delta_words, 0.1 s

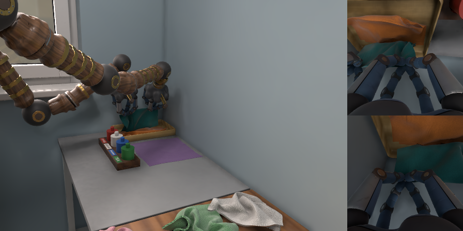R -98 437 1563, -19 79 58, -92 -36 19, 8, tips 0 -15 175, 13 -2 174, -1 12 174, -12 0 173. L -230 442 1460, -1 93 38, -31 35 -88, 6, tips 0 14 175, 13 2 175, -1 -11 174, -12 0 176. Base. Camera 1341, 1 30 96, 100 -3 0

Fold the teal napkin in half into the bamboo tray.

R away 1 tipaway 0 close 8t500501499i496502497m501496497r503500497 L left 4 down 4 away 6 tipaway 1 close 6t500497498i492498496m501506497r508500496 B500500500
